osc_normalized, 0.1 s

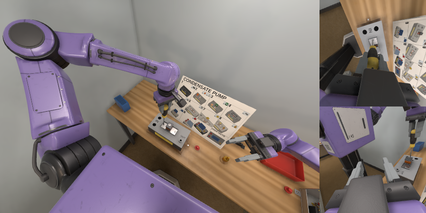R 347 -175 260, -60 80 -6, 80 60 0, 56. L 405 152 257, 1 1 -100, 83 -56 0, 28. Base. Camera 115 33 689, 54 27 -80, 45 -89 0

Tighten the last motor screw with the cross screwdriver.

[0.000, 0.000, 0.000, 0.000, 0.000, 0.000, -0.18, 0.003, 0.002, 0.000, -0.001, 0.003, -0.326, 1.00, 0.000, 0.000, 0.000]
